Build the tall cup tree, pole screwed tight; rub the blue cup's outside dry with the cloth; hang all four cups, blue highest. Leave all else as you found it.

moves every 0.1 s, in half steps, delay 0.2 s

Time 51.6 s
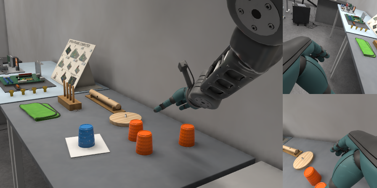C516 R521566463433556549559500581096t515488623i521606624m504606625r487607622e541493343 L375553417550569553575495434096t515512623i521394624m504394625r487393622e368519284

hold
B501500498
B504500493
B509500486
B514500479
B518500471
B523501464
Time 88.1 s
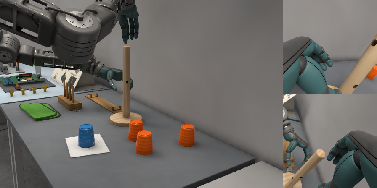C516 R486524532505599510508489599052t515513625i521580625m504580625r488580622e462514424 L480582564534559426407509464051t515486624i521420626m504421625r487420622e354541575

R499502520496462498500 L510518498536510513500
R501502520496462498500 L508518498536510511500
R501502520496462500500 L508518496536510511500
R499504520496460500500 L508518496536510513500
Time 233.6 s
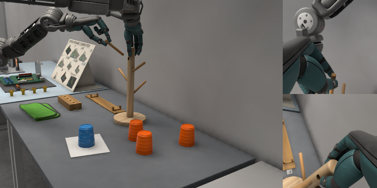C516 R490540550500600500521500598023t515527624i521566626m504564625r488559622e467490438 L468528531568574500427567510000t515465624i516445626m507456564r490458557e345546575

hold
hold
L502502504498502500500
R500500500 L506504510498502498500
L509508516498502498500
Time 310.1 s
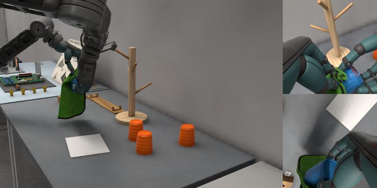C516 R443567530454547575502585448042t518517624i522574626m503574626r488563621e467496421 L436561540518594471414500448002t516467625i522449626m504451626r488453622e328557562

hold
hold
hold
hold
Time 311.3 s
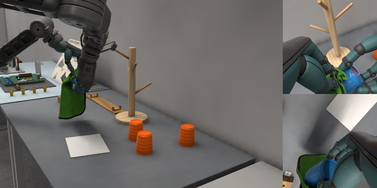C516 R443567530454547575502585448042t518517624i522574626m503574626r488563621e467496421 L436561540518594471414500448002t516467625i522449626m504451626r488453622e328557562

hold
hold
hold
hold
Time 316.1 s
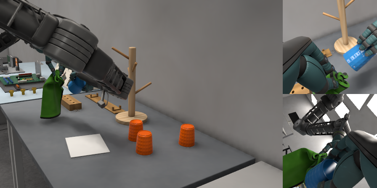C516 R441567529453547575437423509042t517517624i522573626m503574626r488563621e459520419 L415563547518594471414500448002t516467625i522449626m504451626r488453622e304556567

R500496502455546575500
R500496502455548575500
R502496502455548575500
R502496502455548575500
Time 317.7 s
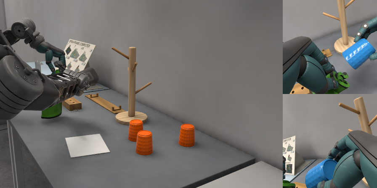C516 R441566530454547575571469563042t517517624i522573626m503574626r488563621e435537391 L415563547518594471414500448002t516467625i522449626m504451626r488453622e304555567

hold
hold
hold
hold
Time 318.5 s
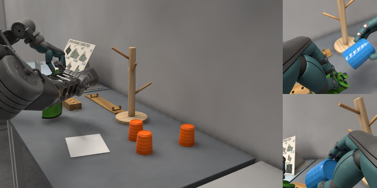C516 R441566530454547575571469563042t517517624i522573626m503574626r488563621e435537391 L415563547518594471414500448002t516467625i522449626m504451626r488453622e304555567

hold
hold
hold
hold
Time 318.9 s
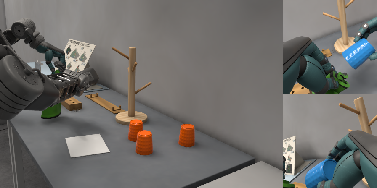C516 R441566530454547575571469563042t517517624i522573626m503574626r488563621e435537391 L415563547518594471414500448002t516467625i522449626m504451626r488453622e304555567

hold
Rr499500500
hold
hold
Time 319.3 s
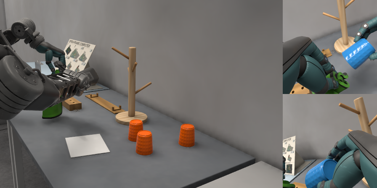C516 R441566530454547575571469563042t517517624i522573626m503574626r488563621e435537391 L415563547518594471414500448002t516467625i522449626m504451626r488453622e304555567

hold
hold
hold
hold
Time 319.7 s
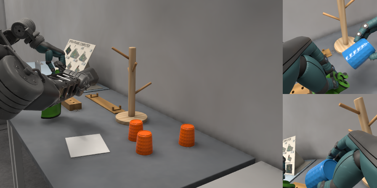C516 R441566530454547575571469563042t517517624i522573626m503574626r487563621e435537391 L415563547518594471414500448002t516467625i522449626m504451626r488453622e304555567

hold
hold
hold
hold
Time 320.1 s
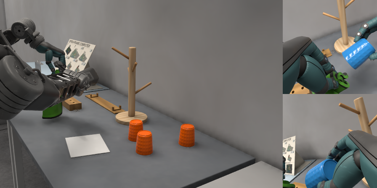C516 R441566530454547575571469563042t517517624i522573626m503574626r487563621e435537391 L415563547518594471414500448003t516467625i522449626m504451626r488453622e304555567

hold
hold
hold
hold
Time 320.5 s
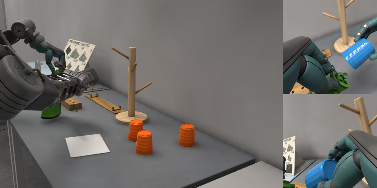C516 R441566530454547575571469563042t517517624i522573626m503574626r487563621e435537391 L415563547518594471414500448003t516467625i522449626m504451626r488453622e304555567

hold
hold
hold
hold
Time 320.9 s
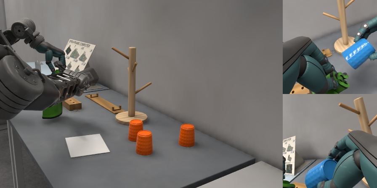C516 R441566530454547575571469563042t517517624i522573626m503574626r487563621e435537391 L415563547518594471414500448003t516467625i522449626m504451626r488453622e304555567

hold
hold
hold
hold
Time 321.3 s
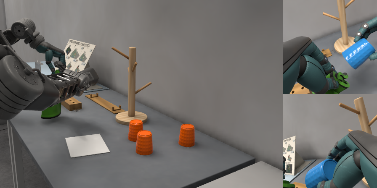C516 R441566530454547575571469563042t517517624i522573626m503574626r487563621e435537391 L415563547518594471414500448003t516467625i522449626m504451626r488453622e304555567

hold
hold
hold
L496494506
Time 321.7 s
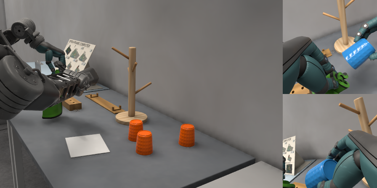C516 R441566530454547575571469563042t517517624i522573626m503574626r487563621e435537391 L415563547518594471414500448003t516467625i522449626m504451626r488453622e304555567

R500500500498502502500 L491486516
R502496496494506512500 L491476526
R504492490487512522500 L499470532
R513490480481520531500 L527470533
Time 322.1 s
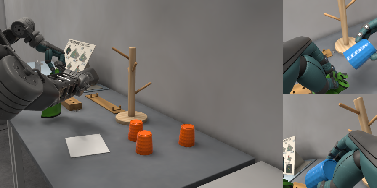C516 R441566530454547575572470563042t517517624i522573626m503574626r487563621e432540391 L414561549518594471414500448003t516467625i522449626m504451626r488453622e303554568

R517488475475526539500 L555474530500498500500
R521488469471526539500 L563480522
R521492463469520529500 L551486516
R518508455468502501500 L528494509
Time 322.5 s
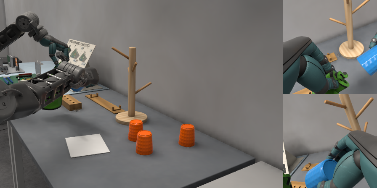C516 R443564526454547575584498554042t517517624i522573626m503574626r487563621e415549391 L421556555518594471415500448003t516467625i522449626m504451626r488453622e314554571

R514524450469482475500
R514530448471470459500
R512532450471466457500
R510532450471466457500
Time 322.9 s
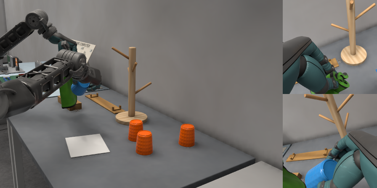C516 R447567516455564562584506555042t517517624i522573626m503574626r487563621e422543385 L426554557518594471415500448003t516467625i522449626m504451626r488453622e318554572

R510532450471466459500
R510532448471468459500
R508534448469468459500
R506534450469468457500t500529493r501500501
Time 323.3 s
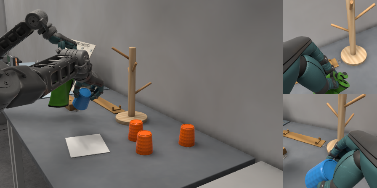C516 R450574505466586537568495573042t517517624i522573626m503574626r487563621e429532380 L426554557518594471415500448003t516467625i522449626m504451626r488453622e318554572

R508536450471468459500
R506544452473470461500
R505552458477474467500r500502500
R501556474485482477500
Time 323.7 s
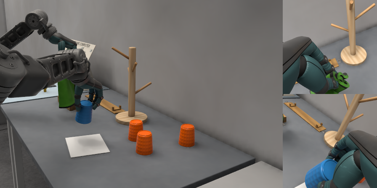C516 R452582494488598513549494587042t517517624i522573626m503574626r487563622e432526376 L426554557518594471415500448003t516467625i522449626m504451626r488453622e318554572

R500558488492492490500
R498552496m501487496r500497499
R500544500
R500528500
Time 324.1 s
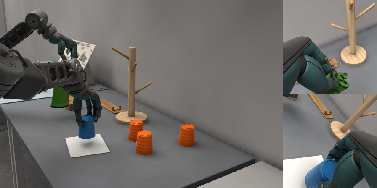C516 R453594488501600503538497592042t516516624i522573626m503574626r487565622e430528377 L426554557518594471415500448003t516467625i522449626m504451626r488453622e318554572

R500516500
Rr501500500
R500502500
R500502500
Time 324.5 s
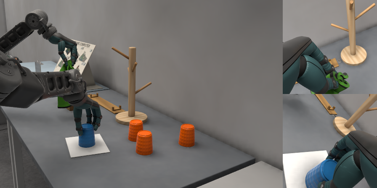C516 R453599488501600503539497592042t517516624i522573626m503573626r487563621e429530377 L426554557518594471415500448003t516467625i522449626m504451626r488453622e318554572

hold
Rt501529493r500498499
hold
Rt501519497i499488498m500492498r500499500
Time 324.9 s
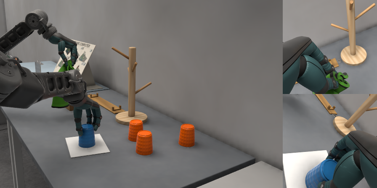C516 R453599488501600503539497592042t517516624i522573626m503573626r488564621e429530377 L426554557518594471415500448003t516467625i522449626m504451626r488453622e318554572

Rt500505500i500497500m500498500r500500501
Rt500499500i500502500m500502500r500502500
Rt500497500i500504500m500504500r500504500
Rt499495499i500507499m500507499r500510500
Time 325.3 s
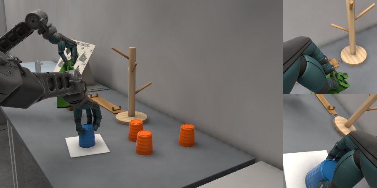C516 R454599488501600503539497592044t517515625i522574626m503574626r488563622e429530377 L426554557518594471415500448003t516467625i522449626m504451626r488453622e318554572

Rt499487499i499515499m501515499r500523500
Rt499492500i499511499m501511499
Ri500506500m501506500
R500500500t499501500
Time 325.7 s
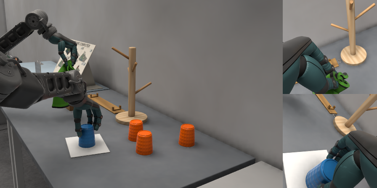C516 R453599488501600503539497592065t516506624i521586626m504586626r488580622e429530377 L426554557518594471415500448003t516467625i522449626m504451626r488453622e318554572

Ri500499500m500499500
R500500500500504500500
R500500500500520500500
R500500500500536500500
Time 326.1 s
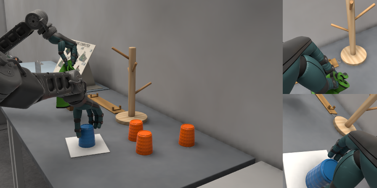C516 R453599488501600503539497592068t515505624i521588625m504588626r488588621e429530377 L426554557518594471415500448003t516467625i522449626m504451626r488453622e318554572

R500500502500556500500
R502500502498568502500
R502500502498574502500
R502500502498574500500
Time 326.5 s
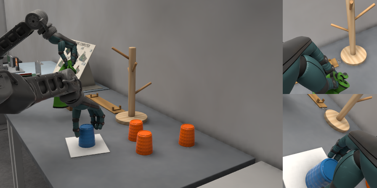C516 R454599488501600503564497577067t515506624i521588625m504588625r488588621e419540380 L426554557518594471415500448003t516467625i522449626m504451626r488453622e318554572

R502500502500576500500
R500500502500576502500e439558572
R500500502498574502500
R502500502496574500500
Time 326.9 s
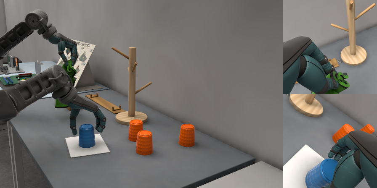C516 R454599488501600502594498534067t515506624i521588625m504588625r488588621e404554392 L426554557518594471415500448003t516467625i522449626m504451626r488453622e318554572

R502500502498574500500
R500500502498570502500e467530587
R500500502498558502500
R502498502498542500500
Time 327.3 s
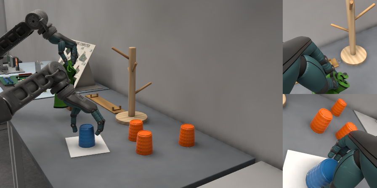C516 R454599489501600500599500483067t515506624i521588625m504588625r488588621e395562409 L426554557518594471415500448003t516467625i522449626m504451626r488453622e318554572

R500500500500522500500 L500500500498500500500
R500500500500508500500
hold
hold
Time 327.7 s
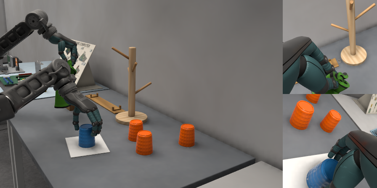C516 R454599489500600500591500458067t515506624i521588625m504588625r488588621e393563417 L426554557518594471415500448003t516467625i522449626m504451626r488453622e317554572

hold
hold
hold
hold
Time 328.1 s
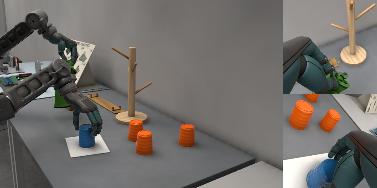C516 R454599489500600500591500458067t515506624i521588625m504588625r488588621e393563417 L426554557518594471415500448003t516467625i522449626m504451626r488453622e317554572

R502498500t500507500i500495500m500495500r500495500
hold
R502498500i500495500m500495500r500495500
Rt500505500i500495500m500495500r500495500
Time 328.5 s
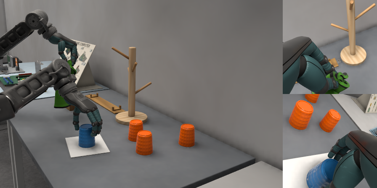C516 R454599489500600500591500458061t515509624i521585625m504585625r488585621e393563417 L426554557518594471415500448003t516467625i522449626m504451626r488453622e317554572

Rt500505500i500495500m500495500r500495500
Ri500495500m500495500r500495500
Rt500504500i500495500m500495500r500495500
Ri500495500m500495500r500495500
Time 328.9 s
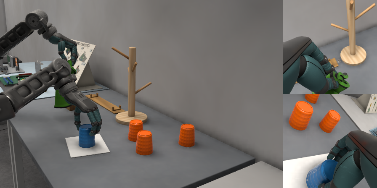C516 R455599489500600500591500458049t515515624i521579625m504579625r488579621e393563417 L426554557518594471415500448003t516467625i522449626m504451626r488453622e317554572

Rt500499500i500495500m500500499r500495500
Rt500509499m500498499r500496500
R500500500t501520497i500492499m500495499
Rt502528494i500488497m500492498
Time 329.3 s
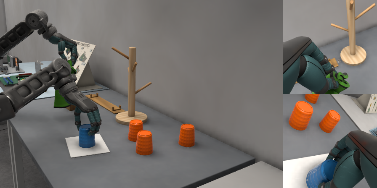C516 R455599489500600500591500458046t515514624i521575625m504577625r488573621e393563417 L426554557518594471415500448003t516467625i522449626m504451626r488453622e317554572

Rt502525494i499487497
Rt502526494i499484497m500489498r500498500
Ri499484497
Rt501525494
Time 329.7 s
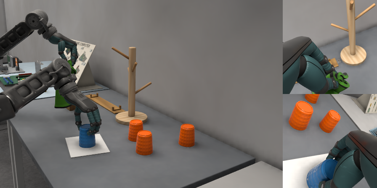C516 R455599489500600500591500458043t516519624i521575625m504577625r488571621e393563417 L426554557518594471415500448003t516467625i522449626m504451626r488453622e317554572

hold
hold
hold
hold
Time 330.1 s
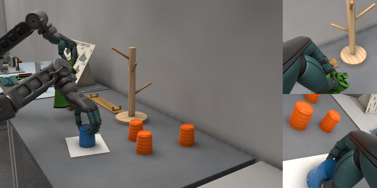C516 R455599489500600500591500458042t515518624i521575626m503576626r488570621e393563417 L426554557518594471415500448003t516467625i522449626m504451626r488453622e317554572

hold
hold
hold
R500484500
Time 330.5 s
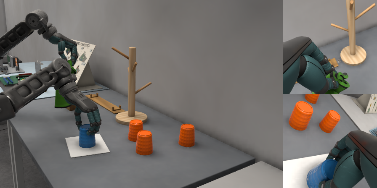C516 R455599489500600500591500458042t515518624i521575626m503576626r488569621e393563417 L426554557518594471415500448003t516467625i522449626m504451626r488453622e317554572

R500466500
R500442502504500500500
R500430508510498504500t501518497i500489498m501492498e514500506
R499428520526492511500
